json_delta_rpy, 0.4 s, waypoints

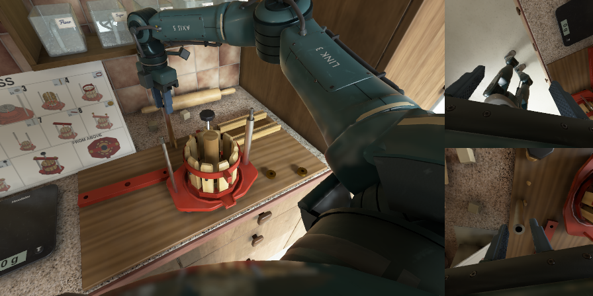R 604 -231 1074, 1 1 -100, -98 -19 -1, 36. L 282 281 1244, 0 0 -100, 65 -76 0, 110. Base. Head -38 45. Camera 94 -50 1410, 56 -44 -70, -61 -79 0

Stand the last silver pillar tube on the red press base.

{"right": {"position": {"x": 0.0, "y": 0.0, "z": -28.0}, "rotation": {"roll": -0.1, "pitch": -0.2, "yaw": 0.0}}, "left": {"position": {"x": 0.2, "y": -0.6, "z": -0.2}, "rotation": {"roll": 0.0, "pitch": 0.2, "yaw": -0.2}}, "base": {"forward": 0.6, "left": -0.1, "turn_left": 0.0}}
